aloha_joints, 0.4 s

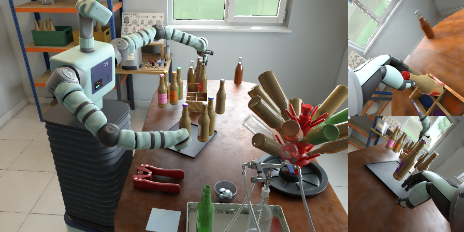R joints 60 32 -56 62 135 -74 -44, 509 -40 97, -20 24 -95, 4 97 24, 30, tips 12 18 104, 20 61 105, 5 61 106. L joints 78 91 -102 57 100 -72 106, 424 747 225, 0 -1 -100, 5 -100 1, 19, tips 13 -23 105, 20 -53 106, 5 -57 106. Torso joints 266. Base. Camera 845 -1116 899, -28 82 -49, 95 32 0
[1.368, 1.591, -1.779, 1.002, 1.745, -1.254, 1.844, 0.24, 0.013, -0.023, 0.105, 0.020, -0.053, 0.106, 0.005, -0.057, 0.106, 1.041, 0.554, -0.983, 1.085, 2.358, -1.291, -0.776, 0.37, 0.012, 0.018, 0.104, 0.020, 0.061, 0.105, 0.005, 0.061, 0.106, 0.266, 0.000, 0.000, 0.000]

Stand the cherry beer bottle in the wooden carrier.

[1.365, 1.598, -1.778, 1.005, 1.743, -1.249, 1.841, 0.06, 0.013, -0.044, 0.097, 0.018, -0.043, 0.102, 0.005, -0.044, 0.101, 1.040, 0.555, -0.982, 1.085, 2.358, -1.291, -0.777, 0.38, 0.012, 0.018, 0.104, 0.020, 0.060, 0.105, 0.005, 0.060, 0.105, 0.267, 0.000, 0.000, 0.000]
